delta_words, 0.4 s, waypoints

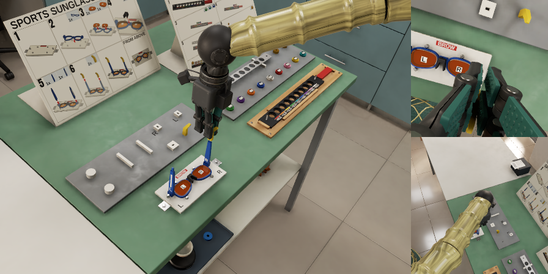R 69 674 728, -1 100 0, 64 0 77, 7. Camera 802, 7 70 72, 100 -10 0

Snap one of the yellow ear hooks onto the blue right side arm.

R left 1 down 6 close 7
